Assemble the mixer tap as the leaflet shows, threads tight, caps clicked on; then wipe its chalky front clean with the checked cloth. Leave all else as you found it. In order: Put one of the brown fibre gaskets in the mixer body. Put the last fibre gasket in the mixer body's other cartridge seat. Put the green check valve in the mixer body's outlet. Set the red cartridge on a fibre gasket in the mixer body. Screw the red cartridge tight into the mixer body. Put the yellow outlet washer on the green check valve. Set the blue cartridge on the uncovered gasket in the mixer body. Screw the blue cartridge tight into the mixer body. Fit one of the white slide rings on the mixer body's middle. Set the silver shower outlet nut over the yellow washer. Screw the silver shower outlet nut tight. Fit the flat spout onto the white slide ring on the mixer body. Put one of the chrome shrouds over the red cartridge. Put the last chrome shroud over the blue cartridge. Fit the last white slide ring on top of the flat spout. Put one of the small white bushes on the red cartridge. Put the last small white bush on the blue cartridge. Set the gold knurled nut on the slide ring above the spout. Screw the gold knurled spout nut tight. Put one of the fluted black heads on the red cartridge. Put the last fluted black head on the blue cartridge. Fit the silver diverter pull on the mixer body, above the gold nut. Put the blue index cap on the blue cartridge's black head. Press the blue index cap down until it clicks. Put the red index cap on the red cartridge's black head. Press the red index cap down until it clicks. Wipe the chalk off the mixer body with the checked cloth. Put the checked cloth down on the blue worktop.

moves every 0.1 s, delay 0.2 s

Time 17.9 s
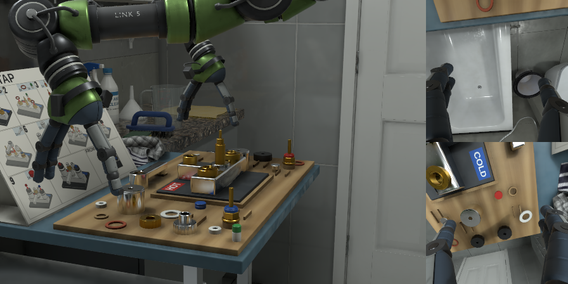C512 R495560610500600500414500551126t500425646i512574647m488574647e562478608 L448560471500600500586500449126t500575645i512426647m488426647e517488494

R502499500 L502499500
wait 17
R502498501500500501500 L501498502500501501500
R498497503500498504500 L501496506500503503500
R494497505500495508500 L500495512501507505500
R490495508500491513500 L501493520502513508500
R489494511500488517500 L503491528502518509500
R491493513500486519500 L507489534502521510500
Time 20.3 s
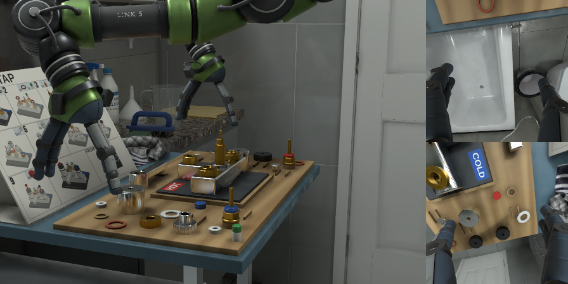C512 R494559611497600500413498550126t500425646i512574647m488574647e563479608 L448559472498600500584502446126t500575645i512426647m488426647e519489495

R494492514500485520500t500504500i500496500m500496500 L512489537502522509500t500496500i500504500m500504500
R499492515501484519500t500512500i500488500m500488500 L516489539502523508500t500488500i500512500m500512500
R504493515503483519500 L518489539502524507500t500488500i500512500m500512500
R509493514504482518500t500511499i500490499m500490499 L520490539501524506500t500489500i500511500m500511500
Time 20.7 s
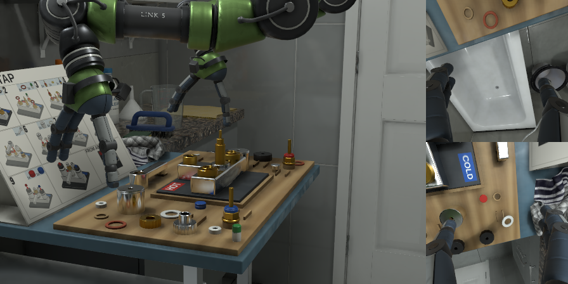C512 R490557614478598498409480537126t500426646i512573647m488573647e571486609 L448557482488599504570512430126t500574646i512427647m488427647e529496500

R514493514505481516500t500511499i500489499m500489499 L522490539501524505500t500489500i500511500m500511500
R519492515505481515500t500511500i500489500m500489500 L524490539501524504500t500489500i500511500m500511500
R523492515506480514500t500512500i500488500m500488500 L525490539500525503500t500489500i500511500m500511500
R527492515507479512500t500513497i500487497m500487497 L525491538500525502500t500489499i500511498m500511498
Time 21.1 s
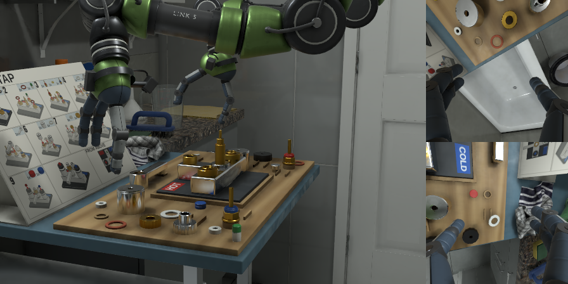C512 R491555619460591495410461518100t500441645i512558647m488558647e583494609 L454553494483598509549517414101t500560646i512442647m488442647e542502504

R530492514508479511500t500512493i500488493m500488493 L525491538499525502500t500489495i500511494m500511494
R532492514509479509500t500513487i500487487m500487487 L525491537499525501500t500489490i500512489m500512489
R534492513509478508500t500508493i500495497m500495497 L524491536499525501500t500487485i500513486m500513486
R534491513510478506500t500504499i500498499m500498499 L524492535499525501500t500496498i500501500m500501500
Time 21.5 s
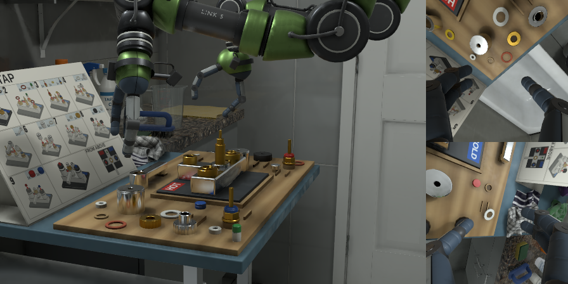C512 R498553623449585490415448494068t500457643i512542644m488542644e596500608 L462551507483598514523518404072t500545645i512456645m488456645e552505507

R535492512510478505500t500504495i500496494m500496494 L524492534498525500500t500495499i500502500m500502500
R535492512511478503500t500503494i500497493m500497493 L523493534498525500500t500498497i500501498m500501498
R535492512511478502500i500497493m500497493 L522492534497524500500t500498497i500503496m500503496
R533492512512477500500t500499500i500501500m500501500 L521493533497524500500t500497497i500503497m500503497
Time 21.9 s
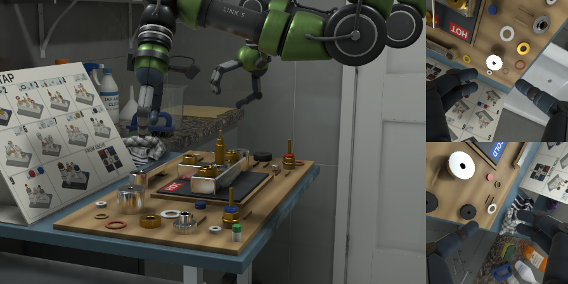C512 R508550627445582486424444469053t500465636i512535637m488535637e608505606 L469548518487598516495516401055t500536637i512464638m488464638e560506508

R531492512512478499500t500503499i500498499m500498499 L520493533497524500500t500500496i500501496m500501496
R529492511512478498500t500501500i500499500m500499500 L520493532496525499500t500501500i500499500m500499500
R527493511512478497500t500503498i500497499m500497499 L519493532496525499500t500498499i500501500m500501500
R526493511512478495500t500506497i500495498m500495498 L519493532496525499500t500500499i500499500m500499500
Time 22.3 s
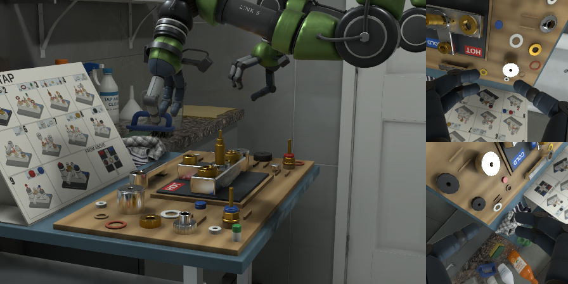C512 R519547631448584482435448444048t500467631i512532632m488532632e617506604 L476546529491598516469512406046t500532632i512469633m488469633e565507508

R524493511512478494500t500499499i500500499m500500499 L518494532496524499500t500497498i500502498m500502498
R523493511512479493500 L518494532496524500500t500496498i500503498m500503498
R521494511511479493500t500496501 L518494531495524500500t500494497i500505497m500505497
R519493511511479492500 L519495531495524500500t500502500i500499499m500499499
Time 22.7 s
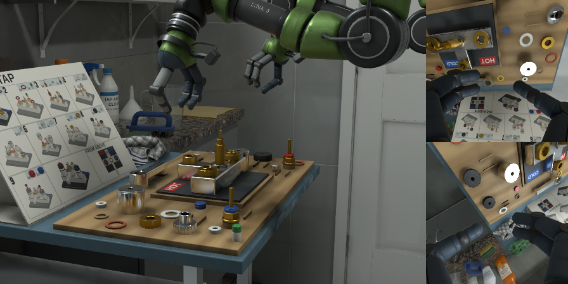C512 R527545635456588482450459424040t500472628i512529630m488529630e622507602 L482544540496599512444508417046t500532630i512469632m488469632e568507508

R519494511511479491500 L519495531495524500500i500498500m500498500
R518494511511480490500 L519496531495524500500
R517495511511480490500 L519496530495524500500t500502500
R516495510511481489500 L517496525495521500500
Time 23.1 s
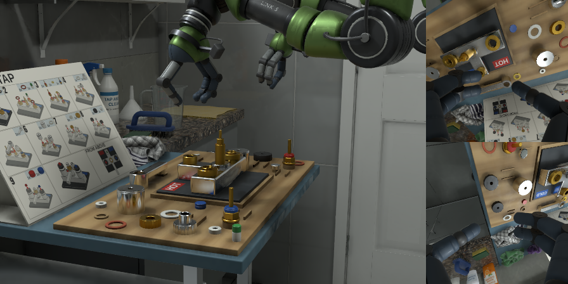C512 R534544639468593484467473410046t500468629i512531630m488531630e624507602 L487542550499600507424504435043t500530629i512470630m488470630e569507508

R516495510511481489500 L514497520496517500500
R516495509511481488500 L509498512497511500500
R515496509510481487500
R514497507509483488500
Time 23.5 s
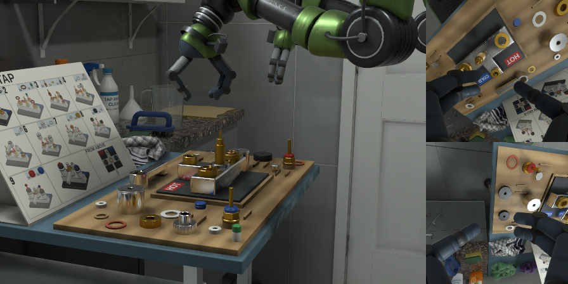C512 R539542642483598490486488402046t500468629i512531630m488531630e625507601 L493541558500600501411500455046t500532629i512469631m488469631e570507509

R511498506507487490500
R508498503504492494500
hold
hold
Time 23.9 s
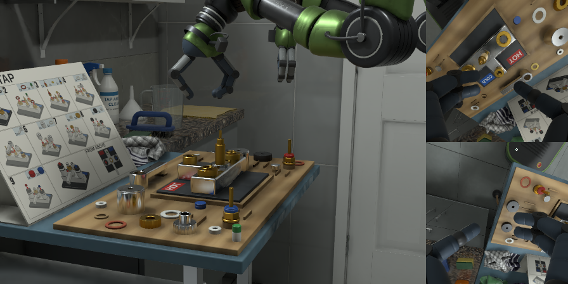C512 R544541645497600498504498400046t500468629i512531630m488531630e625507601 L494541560500600499409500459046t500532629i512469631m488469631e570507509

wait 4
R501499499 L502499499
hold
hold
hold
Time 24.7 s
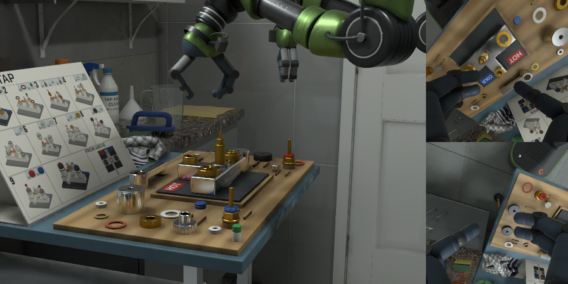C512 R545541646500600500507500400046t500468629i512531630m488531630e626507601 L494541560500600500409500459046t500532629i512469631m488469631e570507509

hold
B499504505
B497514519
R501499498 B494528537
B491538551
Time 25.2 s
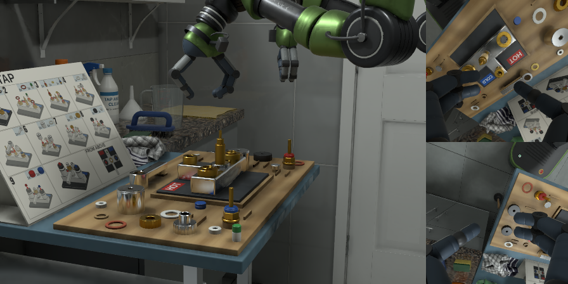C512 R545541645499600500508500400046t500468629i512531630m488531630e625507601 L494541559500600499409500459046t500532629i512469631m488469631e570507508

B491541554
B492535547
B495523531
hold
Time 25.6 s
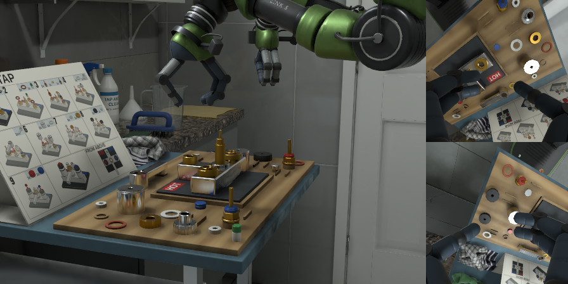C512 R528541621500600500520500402046t500468629i512531630m488531630e614507587 L488541529500600499415500447046t500532629i512469631m488469631e571507488

hold
hold
R500501503500500500500
hold
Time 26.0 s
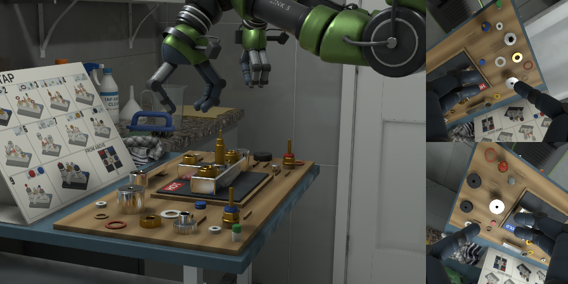C512 R522541609500600500526500403046t500468629i512531630m488531630e609507581 L488541515500600500418500443046t500532629i512469631m488469631e571507480

hold
hold
hold
hold
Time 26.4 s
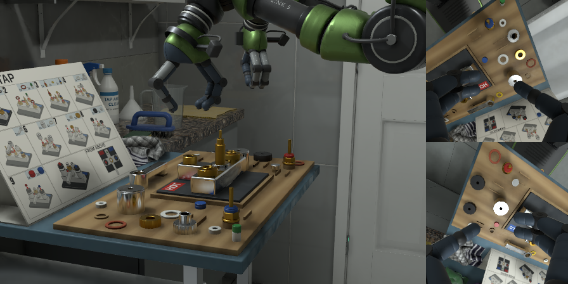C512 R522541611500600500526500403046t500468629i512531630m488531630e609507582 L488541517500600499418500443046t500532629i512469631m488469631e572507480

hold
R502500502
hold
hold
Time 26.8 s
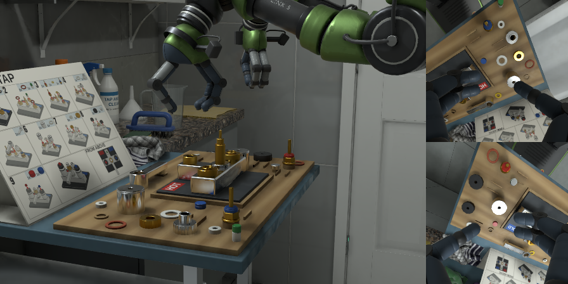C512 R522541610500600500526500403046t500468629i512531630m488531630e609507581 L488541516500600500418500443046t500532629i512469631m488469631e571507480

hold
R501503499e499503500 L501503499e499503500
R501509500e499509500 L501508500e499509501
R501513501e499514500 L501513501e499514501
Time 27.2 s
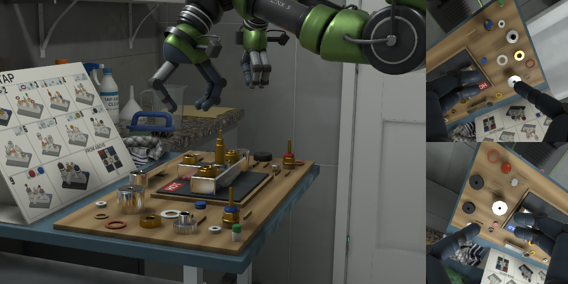C512 R522541610500600500526500403046t500468629i512531630m488531630e609507581 L488541516500600500418500443046t500532629i512469631m488469631e572507480

R501512501e499514500 L501512500e499514501
hold
hold
R501500499
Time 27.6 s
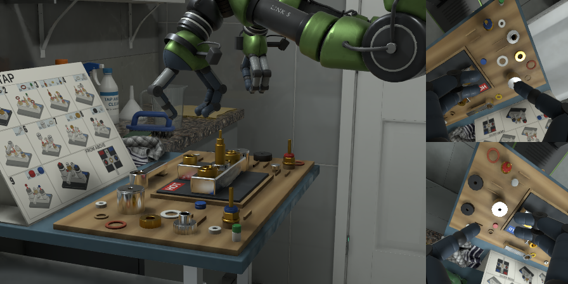C512 R522544611500600500526500403046t500468629i512531630m488531630e609511581 L488544517500600499418500443046t500532629i512469631m488469631e571511480

hold
L501500500
hold
R501501500 L500501500
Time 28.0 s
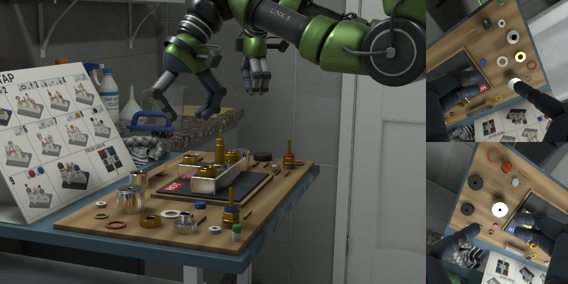C512 R522545610500600500526500403046t500468629i512531630m488531630e609512581 L488545516500600500418500443046t500532629i512469631m488469631e571512480

R507506501500498500500t500502500i500498500m500498500 L495506498500499500500t500499500i500501500m500501500
R514514503500496500500t500501500i500499500m500499500 L488514495500497500500
R526526505500494500500t500502500i500499500m500499500 L477527490500495500500
R536536508500491500500t500500501 L468538486500493500500
R543544510500489500500t500500501 L461546484500493500500
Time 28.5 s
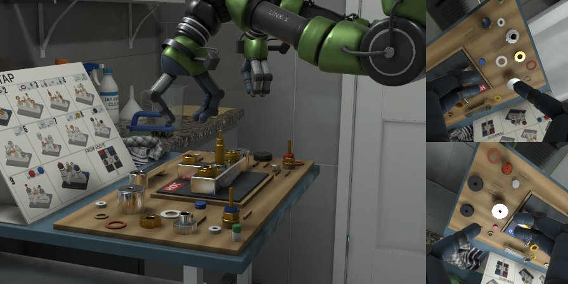C512 R523547611500600500527500404044t500469629i512530630m488530630e611512581 L486547516500600500418500442045t500532629i512470631m488470631e571512481

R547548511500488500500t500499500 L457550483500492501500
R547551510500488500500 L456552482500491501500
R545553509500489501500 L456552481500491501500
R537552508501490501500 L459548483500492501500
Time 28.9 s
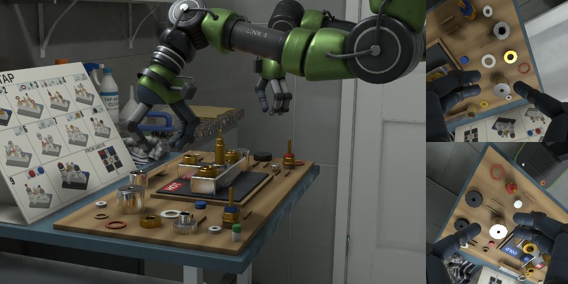C512 R535560614500600500538500407044t500469630i512530630m488530630e626511578 L474560512501600500423500436044t500531629i512470631m488470631e564511483

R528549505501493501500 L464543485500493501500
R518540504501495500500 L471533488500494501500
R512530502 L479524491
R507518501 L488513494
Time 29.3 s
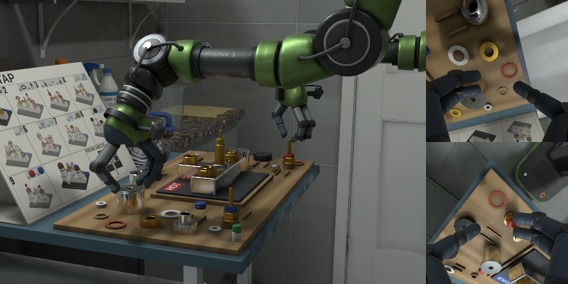C512 R548576617500600500548500412044t500469629i512530630m488530630e637509573 L461576506501600500429500429044t500531629i512470631m488470631e552508487

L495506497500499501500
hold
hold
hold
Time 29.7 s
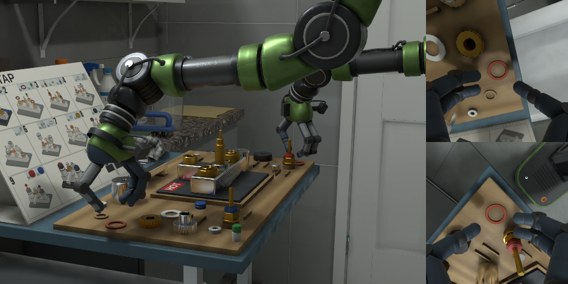C512 R550584617500600500550500413044t500469629i512530630m488530630e638508572 L455583504501600500432500427044t500531629i512470631m488470631e546506488

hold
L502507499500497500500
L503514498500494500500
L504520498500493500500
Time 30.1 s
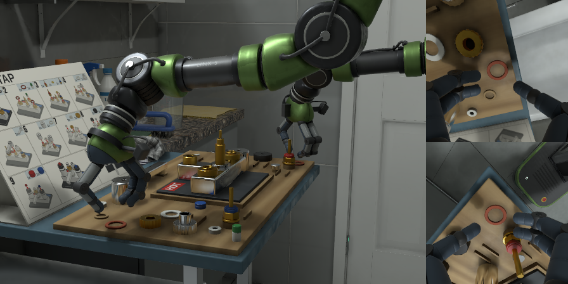C512 R551585617500600500550500413044t500469629i512530630m488530630e638508572 L455583504500600500432500426044t500531629i512470631m488470631e546506488

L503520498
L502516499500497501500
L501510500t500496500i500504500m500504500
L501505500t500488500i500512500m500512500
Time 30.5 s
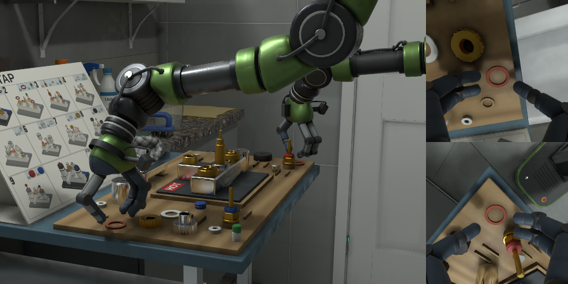C512 R551585617500600500550500413044t500469629i512530630m488530630e638508572 L456588503500600500437500422044t500531629i512470631m488470631e544505489

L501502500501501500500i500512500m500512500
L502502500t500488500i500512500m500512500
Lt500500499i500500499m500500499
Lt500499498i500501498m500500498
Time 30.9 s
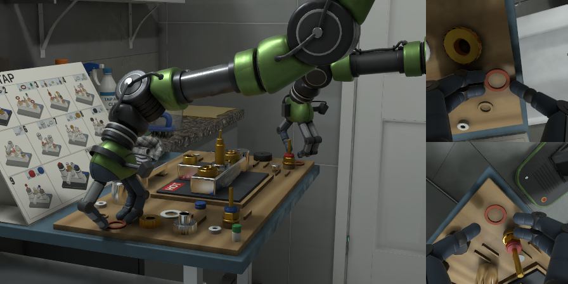C512 R551584617500600500550500413044t500469629i512530630m488530630e638508572 L456590503499600500438499422029t500524629i512478631m488479631e543505489

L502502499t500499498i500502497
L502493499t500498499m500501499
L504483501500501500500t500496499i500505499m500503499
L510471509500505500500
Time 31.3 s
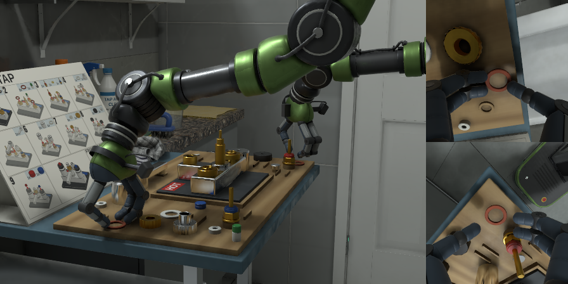C512 R551585617500600500550500413044t500469629i512530630m488530630e638508572 L456591504499600500437500422025t500522628i512479630m488480630e543505489

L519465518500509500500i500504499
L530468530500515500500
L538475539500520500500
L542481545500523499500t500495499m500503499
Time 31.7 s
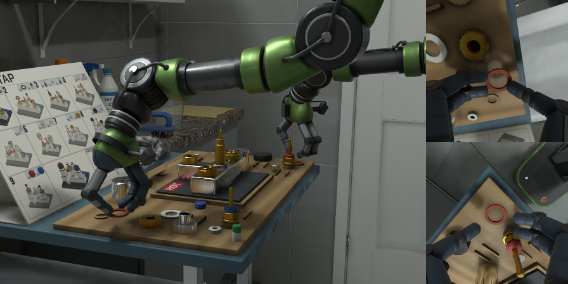C512 R550585617500600500550500413044t500469629i512530630m488530630e638508572 L458584506499600500434500425025t500522628i512479631m488481630e548507488

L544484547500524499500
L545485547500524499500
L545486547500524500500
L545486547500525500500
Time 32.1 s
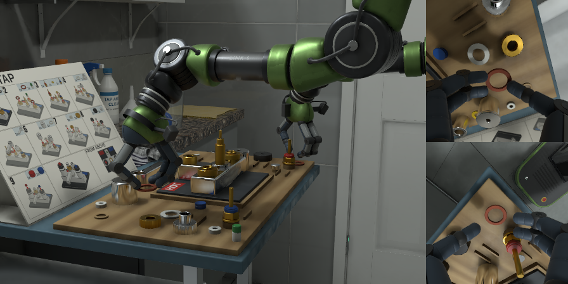C512 R551584617500600500550500413044t500469629i512530630m488530630e638508572 L470576519500600500419500442025t500522629i512479631m488481630e559510487

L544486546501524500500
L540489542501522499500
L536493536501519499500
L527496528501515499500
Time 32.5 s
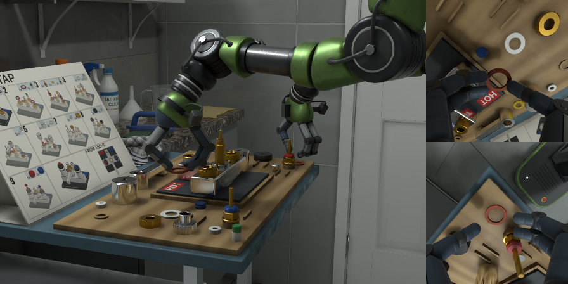C512 R551585617500600500550500413044t500469629i512530630m488530630e638508572 L484572534499600499406499466025t500522629i512479631m488481630e567511485

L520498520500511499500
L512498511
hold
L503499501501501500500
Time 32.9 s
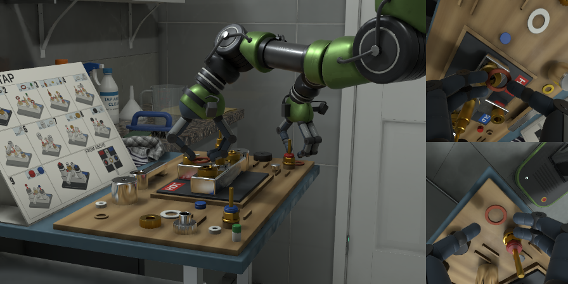C512 R551585617500600500550500413044t500469629i512530630m488530630e637508572 L494570545500600500401500484025t500522629i512479631m488481630e570511484

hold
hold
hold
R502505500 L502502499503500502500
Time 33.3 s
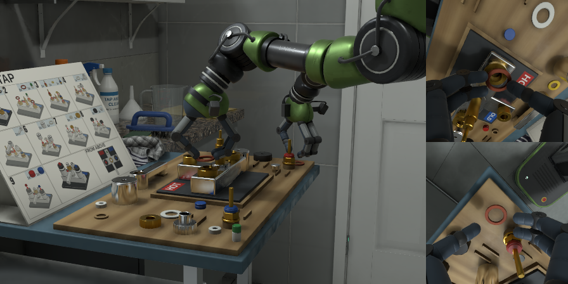C512 R551585617500600500550500413044t500469629i512530630m488530630e638508572 L495570546500600500401500487025t500522629i512479631m488481630e570511484

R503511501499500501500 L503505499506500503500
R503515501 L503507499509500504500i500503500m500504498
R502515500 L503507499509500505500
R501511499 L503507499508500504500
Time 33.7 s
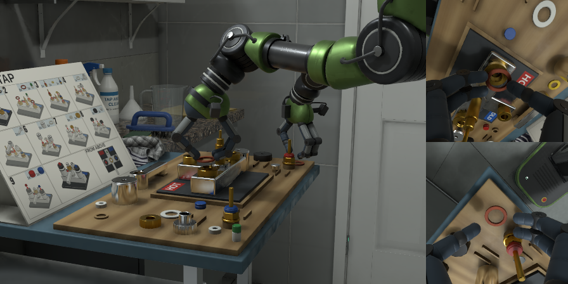C512 R551586618500600500550500413044t500469629i512530630m488530630e637508572 L496571546499600502401499487025t500522629i512479631m488481630e571511483

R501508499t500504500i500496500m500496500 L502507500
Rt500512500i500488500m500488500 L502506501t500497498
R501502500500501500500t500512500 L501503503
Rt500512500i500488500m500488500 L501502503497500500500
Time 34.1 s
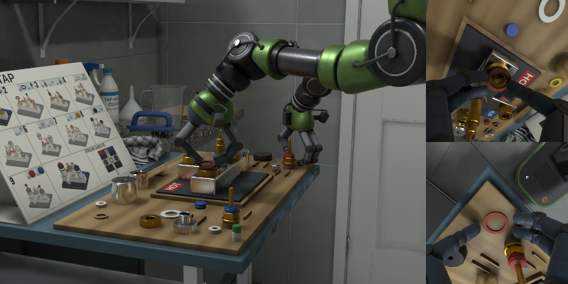C512 R551590618500600499550500413043t500469630i512529630m488529630e637509572 L496573546495599511401496487025t500522629i512479632m488481630e575512479

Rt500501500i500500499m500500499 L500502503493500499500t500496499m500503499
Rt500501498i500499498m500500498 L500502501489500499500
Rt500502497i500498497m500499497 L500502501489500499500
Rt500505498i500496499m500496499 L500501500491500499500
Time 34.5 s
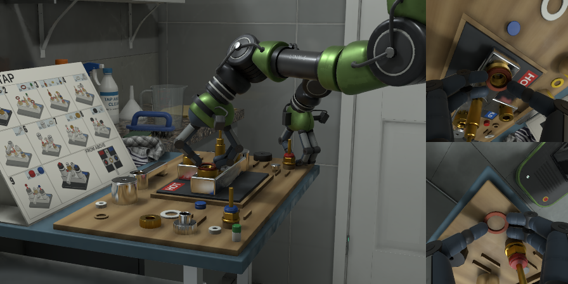C512 R551590618499600500549500413025t500479630i512521632m488520631e636509572 L496574547495599509401496487025t500522629i512479631m488481629e574512480

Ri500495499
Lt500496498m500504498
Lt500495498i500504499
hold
